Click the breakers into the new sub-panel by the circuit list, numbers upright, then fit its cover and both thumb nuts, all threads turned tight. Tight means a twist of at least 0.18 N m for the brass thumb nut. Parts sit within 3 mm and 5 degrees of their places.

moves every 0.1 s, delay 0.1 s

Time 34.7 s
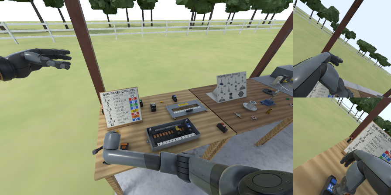C537 R445666339500600500455500589069t517504624i527589625m506589625r487540566e543617290 L428532347585527545546504411096t517513622i529394624m506393625r482393621e378578238

hold
hold
R503503497t500503500i500498500m500497500
R505508493t500505500i500496500m500495500
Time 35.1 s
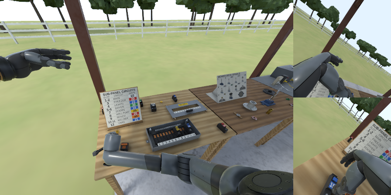C538 R445666339500600500455500589069t517504624i527589625m506589625r487540566e543617289 L428533347585527545546504411096t517513622i529394624m506393625r482393621e378577238

R506513491500499500500t500505500e507503497
R505517491t500505500i500496500m500495500e506503497
R504517494t500504500i500496500m500495500
R502515497t500504500i500496500m500495500
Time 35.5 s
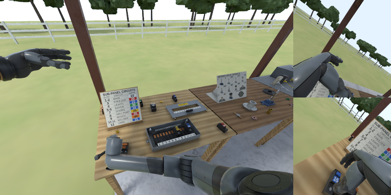C538 R447672335500600500454500589058t517510624i527585625m506583625r487540566e546619288 L428532347585527545546504411096t517513622i529394624m506393625r482393621e378577238

R501511499t500504500i500496500m500495500
R500508499t500504500i500496500m500494500
R500505500t500504500i500495500m500494500
R500502500t500504500i500495500m500494500
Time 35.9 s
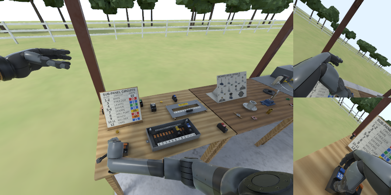C538 R447677335500600500454500589049t517514624i527581625m506578625r487540566e545619287 L428532347585527545546504411096t517513622i529394624m506393625r482393621e378577238

Rt500504500i499494500m500494500
R500500500t500504500i499494500m500494500
Rt500504500i499494500m500497500
Rt500499500i499494500m500500499
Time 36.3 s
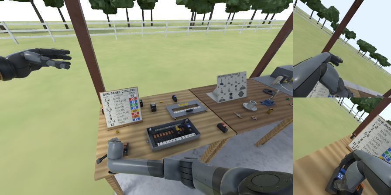C538 R447677335500600500454500589038t517517624i526573625m506571625r487540566e545619287 L428532347585527545546504411096t517513622i529394624m506393625r482393621e378577238

Ri500496500
Rt501513498i500494499m500492498r500500499
Rt502527494i499489497m500487496r500500497
R500499500t503535489i499485495m500483494
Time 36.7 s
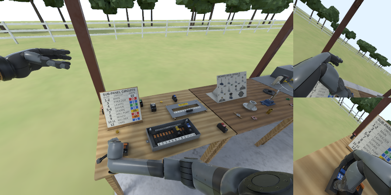C538 R447677335500600500454500589037t517517624i526570625m506570624r487540566e545619287 L428532347585527545546504411096t517513622i529394624m506393625r482393621e378577238

Rt503534490r500500497
Rt503534490i499484495m500483494r500500497
R500498500
R501497499r500500497
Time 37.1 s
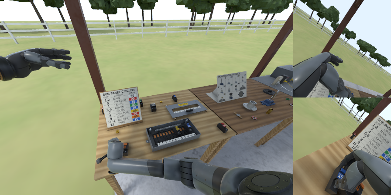C538 R447677335500600500454500589034t516519623i526569625m506569625r487541562e545619287 L428532347585527545546504411096t517513622i529394624m506393625r482393621e378577238

R501489499
R500480500r500500497
R500469500
R501462500e503495508
